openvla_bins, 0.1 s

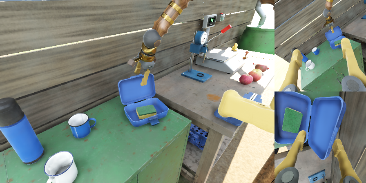R 17 -74 743, -20 64 74, -37 -75 55, 70. L 156 16 187, -40 -34 85, 90 1 43, 100. Camera 524, -2 -85 -52

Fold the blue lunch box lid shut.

125 125 133 132 127 126 178 128 128 128 128 128 128 255
